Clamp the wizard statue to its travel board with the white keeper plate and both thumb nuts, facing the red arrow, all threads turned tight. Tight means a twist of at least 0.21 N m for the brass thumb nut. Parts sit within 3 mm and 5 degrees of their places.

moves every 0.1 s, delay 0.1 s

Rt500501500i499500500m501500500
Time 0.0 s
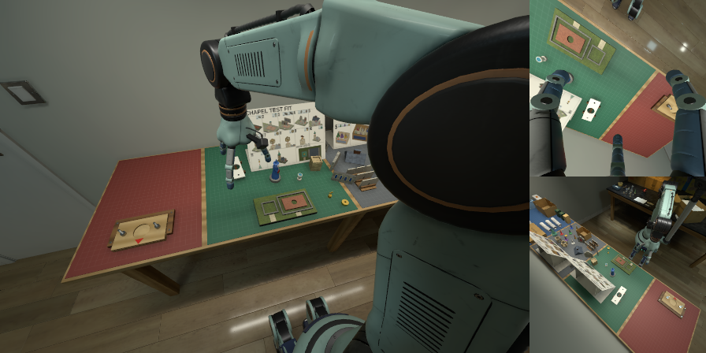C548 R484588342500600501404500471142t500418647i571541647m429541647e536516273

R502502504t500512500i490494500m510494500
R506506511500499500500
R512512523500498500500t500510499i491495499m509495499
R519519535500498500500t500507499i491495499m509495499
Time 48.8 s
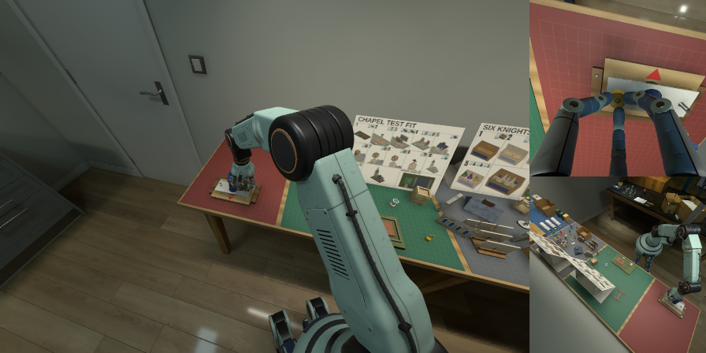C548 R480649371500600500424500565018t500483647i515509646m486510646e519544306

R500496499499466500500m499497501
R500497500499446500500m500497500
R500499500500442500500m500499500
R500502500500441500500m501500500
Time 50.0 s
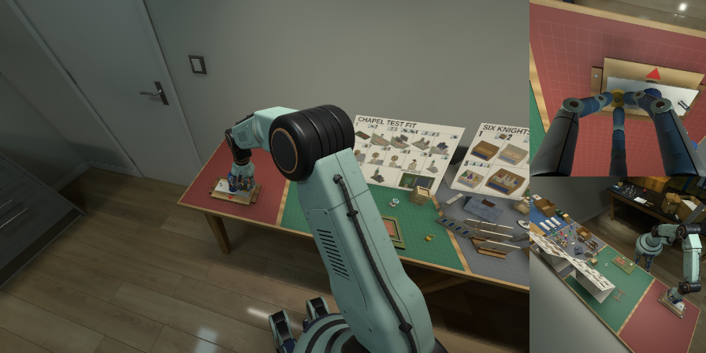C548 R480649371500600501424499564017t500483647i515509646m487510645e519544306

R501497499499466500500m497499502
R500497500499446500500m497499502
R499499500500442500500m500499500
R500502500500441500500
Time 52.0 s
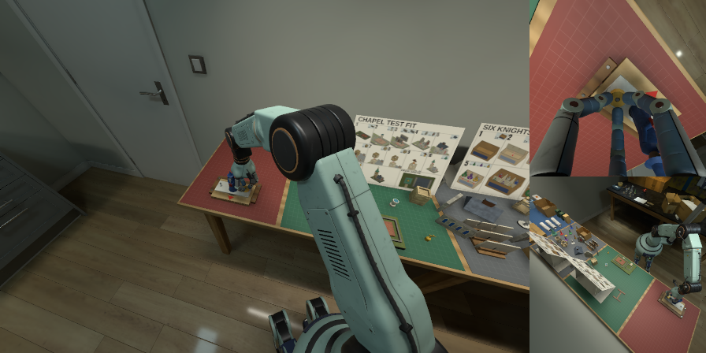C548 R480648371500600500400500502017t500483647i514508646m485508647e519544306

R500501500500496500500
R500502500500476500500
R500504500500462500500
R500505500500494500500
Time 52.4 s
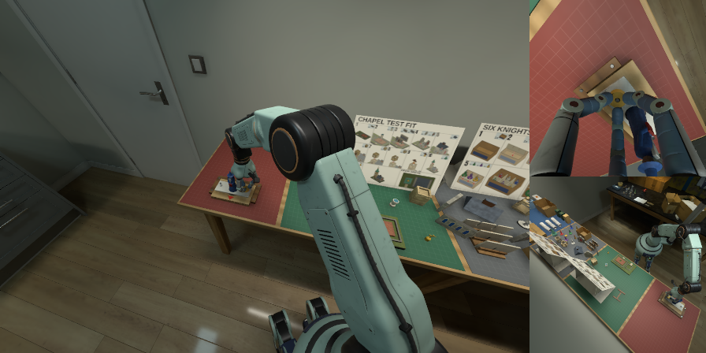C548 R480648371500600500402500478017t500483647i514508646m485508647e519544306

R500506500500535500500
R501505499500555500500
R501505499500559499500
R501503500500561499500
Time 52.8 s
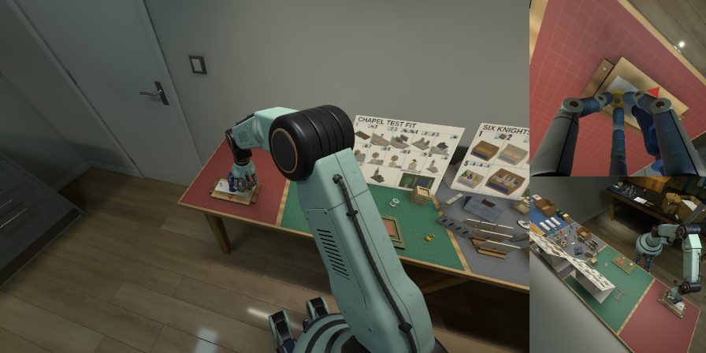C548 R480649371500600501404499527017t500483647i515508646m486510646e519544306

R501501500499551500500i500500501m499498501
R501498500499511500500
R501496500500466500500m498497501
R500497500500446500500m499499500
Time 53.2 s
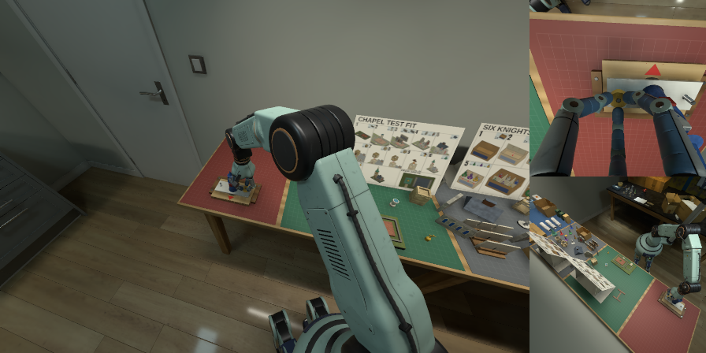C548 R480648371500600500420500561018t500483647i515508647m485508647e519544306

R500499500500442500500
R500502500500441500500m501501500
R500504500500449500500
R500505500500490500500
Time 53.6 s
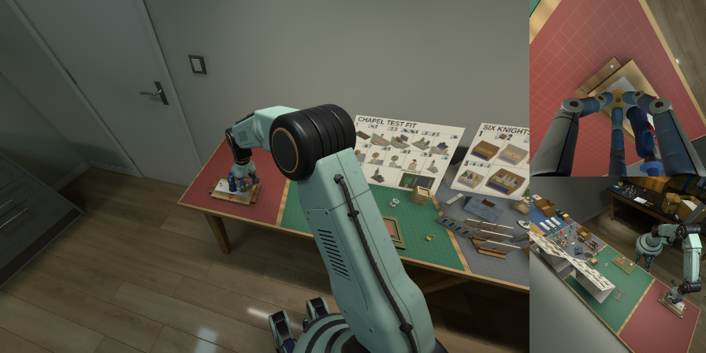C548 R480648371500600500402500479018t500483647i515508647m485508647e519544306

R500507499499535500500
R500507499499556500500
R501506499499560499500
R501504499499560499500m498501502
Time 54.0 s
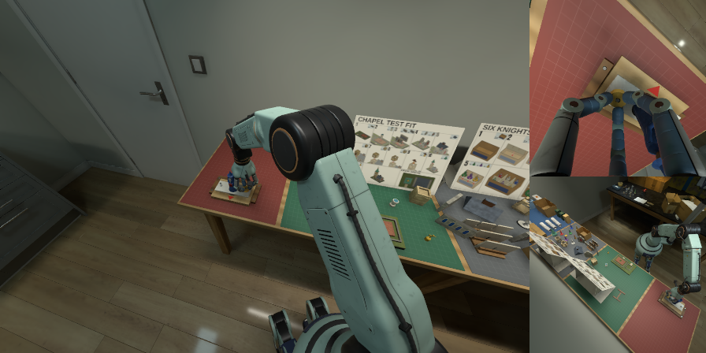C548 R480649372499600501404499527016t500483647i515508647m487508645e519544306

R500502499499552499500i499500499
R500499499499510500500m497501502
R500497499500466500500
R501498500500446500500m497500501
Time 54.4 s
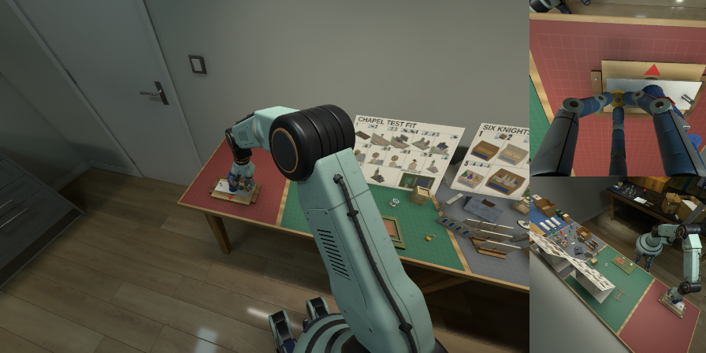C548 R480648371500600500421500561017t500483647i514508646m486509647e519544306

R500499500500441500500m499499500
R500502500499441500500m501499500
R500504500499450500500m501500499
R500506500500491500500
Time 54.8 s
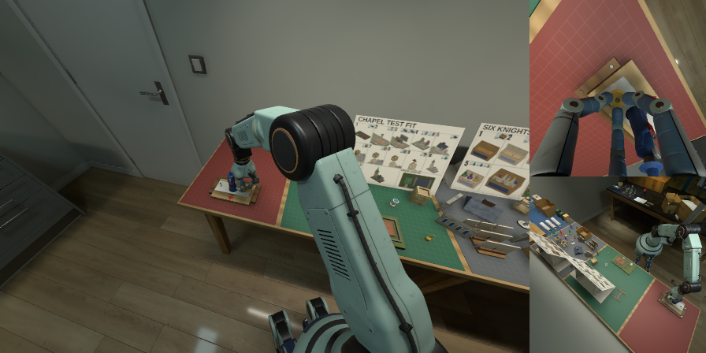C548 R480649371500600500402500479018t500483647i514508646m485508647e519544306

R500506500500535500500
R500505499500555500500
R500505499500560499500i500501501m500499501
R500503500500561499500
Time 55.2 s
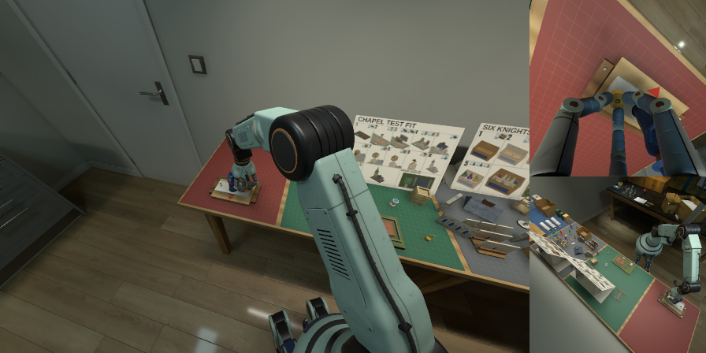C548 R480649371500600500404499527017t500483647i514507646m486509646e519544306

R501501500500551500500i500502501
R501498500500511500500
R500496500499467500500m499498501
R500497500499446500500m500499500
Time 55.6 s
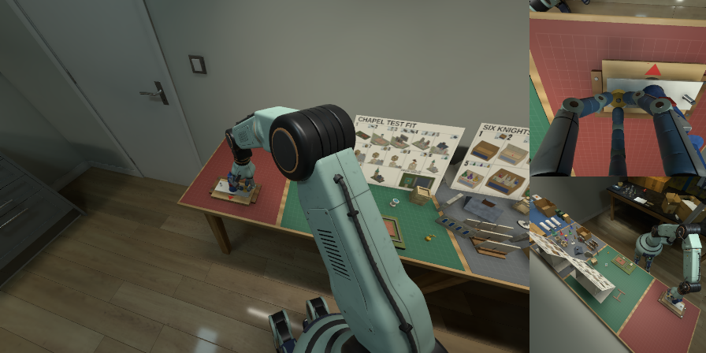C548 R480648371500600500421500561018t500483647i514509647m485509647e519544306

R500499500500442500500
R500502500500441500500i500499500
R500504500500449500500
R500506500500490500500
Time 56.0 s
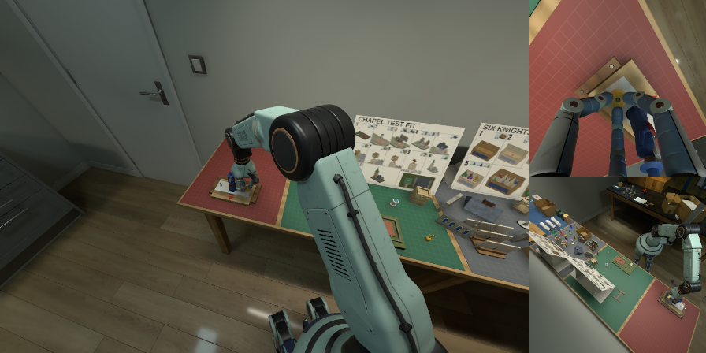C548 R480649371500600500402500479017t500483647i514509647m486507647e519544306

R500507499500535500500m500502500
R500507499500555500500m499502501
R501506499499560499500
R501504499499561499500i500501500m497502502
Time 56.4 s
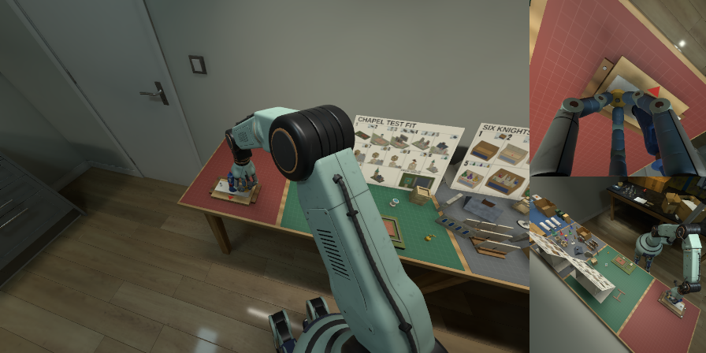C548 R480649372500600501403499526016t500483647i515508647m488508645e519544306

R501502499499553500500
R501499499499511500500m496501503
R500497500499466500500
R500497500500446500500m496499502
